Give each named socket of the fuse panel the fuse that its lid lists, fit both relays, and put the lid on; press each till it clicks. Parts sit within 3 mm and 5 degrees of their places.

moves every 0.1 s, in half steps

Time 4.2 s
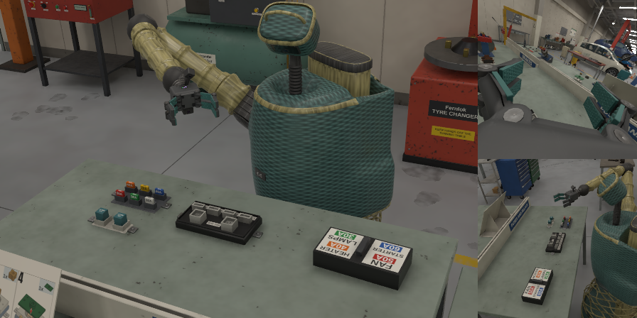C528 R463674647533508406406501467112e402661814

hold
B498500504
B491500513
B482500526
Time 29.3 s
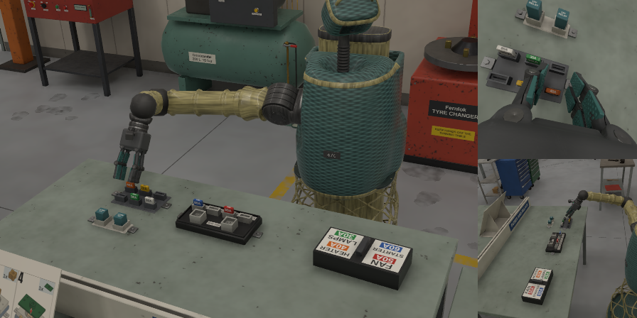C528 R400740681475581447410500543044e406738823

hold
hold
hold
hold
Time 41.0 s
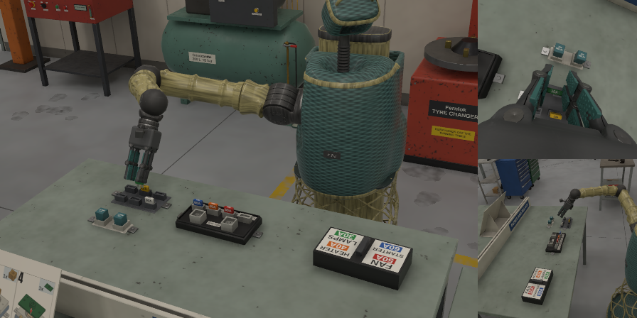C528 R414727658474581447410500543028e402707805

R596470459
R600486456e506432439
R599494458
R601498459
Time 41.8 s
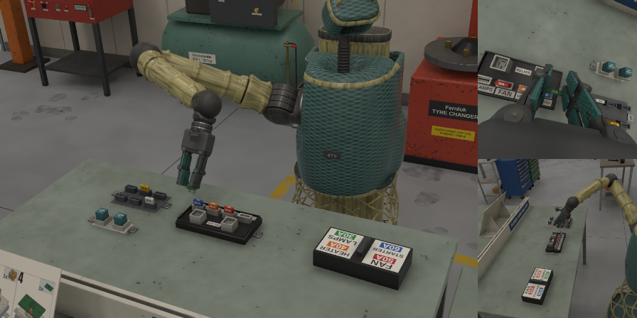C528 R457724640474581447410500543028e409675776

R601500459
R601498459e538446414
R602500457
R599508458
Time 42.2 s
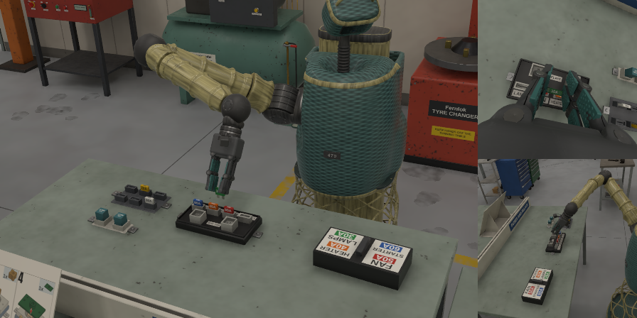C528 R479725631474581447410500543028e417663757

R591520461
R580532467
R551538480
R526538492
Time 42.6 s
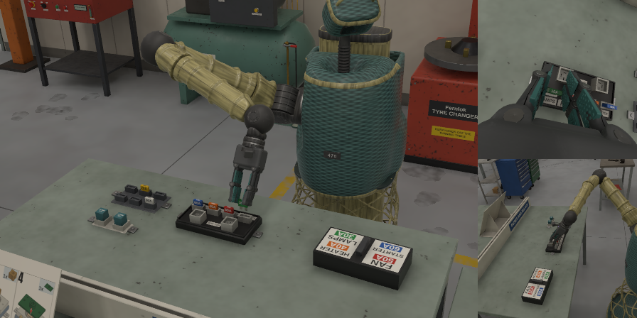C528 R493732625474581447410500543028e426656741

R507524499
hold
hold
hold
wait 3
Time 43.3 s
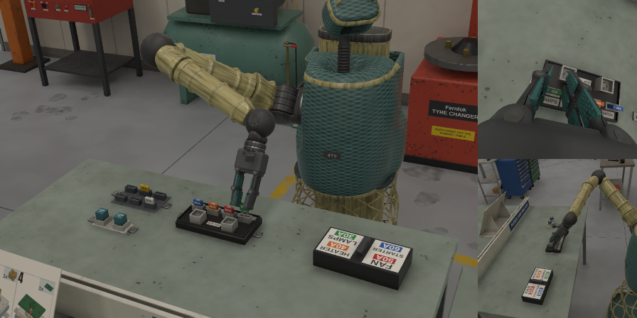C528 R493734625475581447410500543028e426657739

R501504498
R501508498
R501512498
R500512500
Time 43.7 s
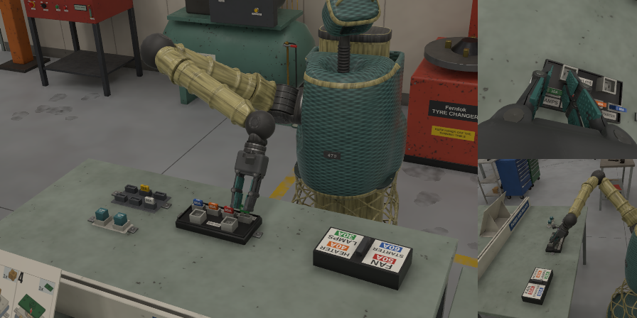C528 R493736625475581447410500543028e426657739

R500516500
R500518500
hold
R500506500
R500506500
hold
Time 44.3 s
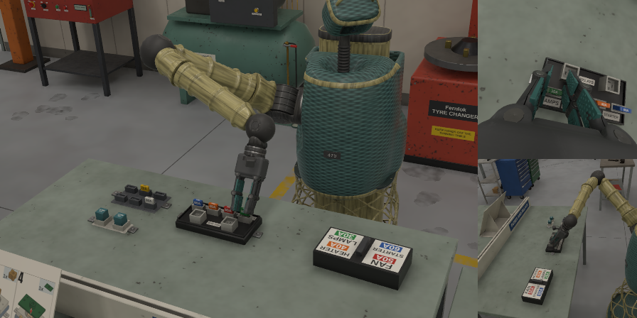C528 R493738625475581447410500543028e426658738

R500508500
R497516501500500500500e493512497
R495524502e489516495
R496530500
